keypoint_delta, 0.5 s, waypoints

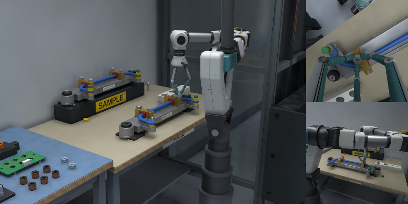R 141 689 2228, 0 100 0, -99 0 14, 18, tips 0 -14 199, 14 9 200, -13 8 199. Base. Camera 1648, 0 32 95, 100 0 0

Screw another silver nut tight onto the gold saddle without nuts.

R498519500486500505516500496t500515495i480488492m518489492 B500500500
